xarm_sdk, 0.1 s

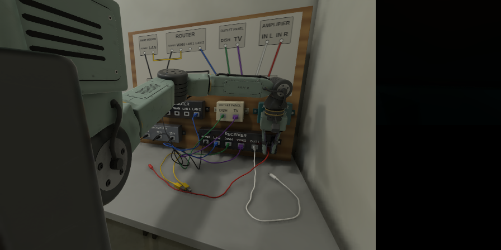R 791 -297 861, 18 1 -98, 3 -100 -1, 18. Base. Camera 79 -220 1130, 90 35 -25, 35 -94 -2
arm.set_servo_cartesian([791.3, -296.7, 860.8, -179.6, -10.6, 1.4])
arm.set_gripper_position(124)
base.move(0.0, 0.0, 0.0)

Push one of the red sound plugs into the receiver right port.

arm.set_servo_cartesian([791.4, -296.8, 860.8, -179.5, -10.5, 1.4])
arm.set_gripper_position(149)
base.move(-0.2, 0.0, 0.0)
